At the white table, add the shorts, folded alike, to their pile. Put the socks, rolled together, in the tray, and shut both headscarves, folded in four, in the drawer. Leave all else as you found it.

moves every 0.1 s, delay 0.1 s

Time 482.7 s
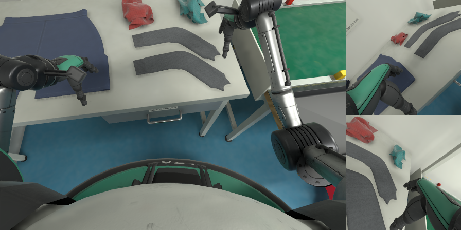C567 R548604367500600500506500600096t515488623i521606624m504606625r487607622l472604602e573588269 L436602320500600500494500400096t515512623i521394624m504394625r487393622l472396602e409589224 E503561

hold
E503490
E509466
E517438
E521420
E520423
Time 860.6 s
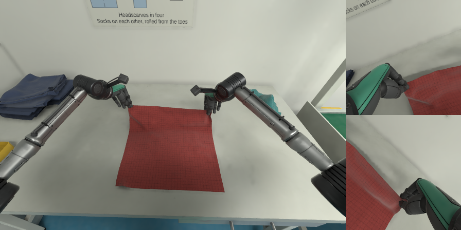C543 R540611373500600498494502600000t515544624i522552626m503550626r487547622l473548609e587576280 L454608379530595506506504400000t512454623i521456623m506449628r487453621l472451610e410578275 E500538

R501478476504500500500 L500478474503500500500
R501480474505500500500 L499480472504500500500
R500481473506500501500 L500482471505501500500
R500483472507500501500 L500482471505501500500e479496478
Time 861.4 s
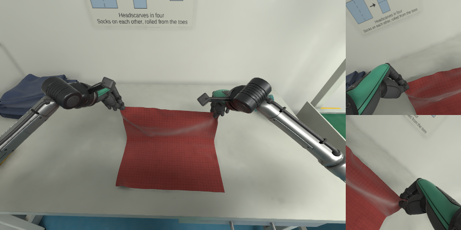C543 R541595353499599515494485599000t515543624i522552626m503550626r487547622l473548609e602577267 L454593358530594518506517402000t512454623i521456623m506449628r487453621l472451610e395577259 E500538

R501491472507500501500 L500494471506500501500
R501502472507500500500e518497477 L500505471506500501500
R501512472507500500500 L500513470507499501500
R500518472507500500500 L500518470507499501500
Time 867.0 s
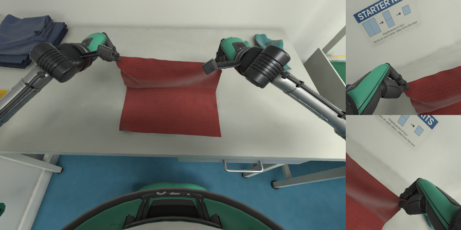C560 R541589351498593537495463593000t515543624i522552626m503550626r487547622l473548609e609573259 L454590358525589538505538408000t512453623i521456623m506448628r487453621l472451610e391573252 E500554

hold
L500499500
R501501498 L500501498
R501503495501500500500 L499504494501500500500
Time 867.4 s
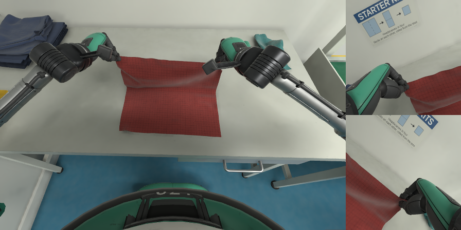C560 R541589351498593537495463593000t515543624i522552626m503550626r487547622l473548609e609573259 L454590358525589538505538408000t512453623i521456623m506448628r487453621l472451610e391573252 E500554

R500507490503500500500 L499508489502500500500
R500512485504500500500 L500512484504500500500
R500515482505500500500 L500514480505500500500
R501515482505500500500 L500514478505500500500e496501475
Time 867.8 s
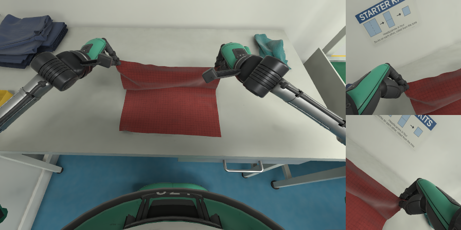C560 R541592348498591540495460591000t515543624i522552626m503550626r487547622l473548609e611573255 L454593354525588540505540409000t512453623i521456623m506448628r487453621l472451610e389574247 E500554

R500515482505500500500 L500514479505500500500e497501475
R501515482505500500500 L500515480505500500500e500503474
R500514483504500501500 L500515482504500500500e503504475
R500511486503500501500 L500511484504500500500e503504479
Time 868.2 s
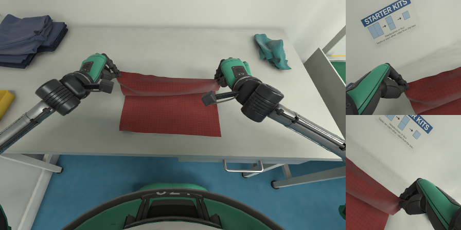C560 R541598341497588547495453588000t515543624i522552626m503550626r487547622l473548609e613573247 L454599346525585547505547412000t512453623i521456623m506448628r487453621l472451610e388574237 E500554

R500507491502500500500 L500507490e503503486
R500504496 L500504495e502502494
Le501500499
hold
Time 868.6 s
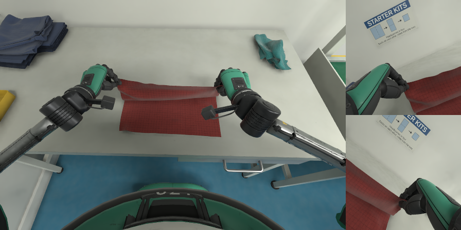C560 R541601337497587550495450587000t515543624i522552626m503550626r487547622l473548609e614573243 L454602342525583549505550414000t512453623i521456623m506448628r487453621l472451610e389576231 E500554

L500500500
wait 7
R500500499501500500500
R500503496 L500502496501499501500
R500506491501500501500 L500505491
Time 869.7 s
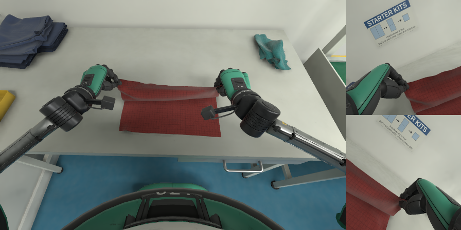C560 R541601337497587550495450587000t515543624i522552626m503550626r487547622l473548609e614573243 L454602341525583549505550413000t512453623i521456623m506448628r487453621l472451610e389576230 E500554

R500510486502500501500 L500510485502499500500
R501513482503500500500 L500512481503500500500
R501515480503500500500 L500514478503500501500
R501514479503500500500 L500514478503500501500
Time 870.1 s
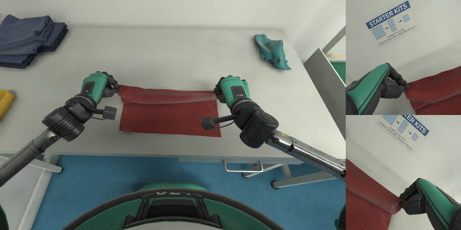C560 R541605332497585552495448585000t515543624i522552626m503549626r487547622l473548609e615573238 L454606336524582552505552415000t512453623i521456623m506448628r487453621l472451610e391577223 E500554

R500514480503500500500 L500514478503499501500e513504469
R500514480503500500500 L500514478503499501500e516503468
R500515480503500501500 L500514479504499501500e519504467
R500515480504500501500 L500514479504499501500e525505465
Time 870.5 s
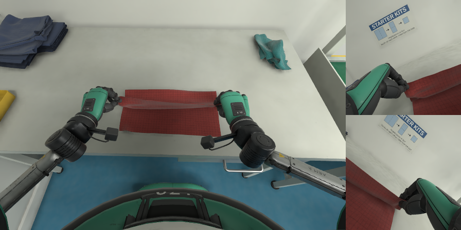C560 R541611324497583555495444583000t515543624i522552626m503549626r487547622l473548609e616572232 L454611328523580555505556417000t512453623i521456623m506448628r487453621l472451610e396579211 E500554

R501516480504500500500 L500515479504499502500
R501515480504500500500 L501514479504499502500
R501516480504500500500e500499490 L500514479504498503500
R500515481504500500500e499500491 L500514479504498503500
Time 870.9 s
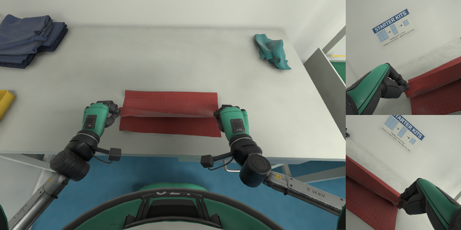C560 R541617316496580560495440580000t515543624i522552626m503549626r487547622l473548609e616572226 L454617319521577560505560420000t512453623i521456623m506448628r487453621l472451610e408580197 E500554

R501512485504500500500e499500493 L500512483504498502500
R500509488 L500509487
L500505493501499501500
R500502498
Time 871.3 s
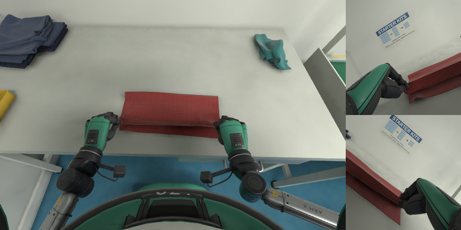C560 R541622310496577564495436577000t515543624i522552626m503549626r487547622l473548609e616572223 L454621312517575564505564423000t512453623i521456623m506448628r487453621l472451610e428581184 E500554

hold
hold
R500499500501500500500
hold
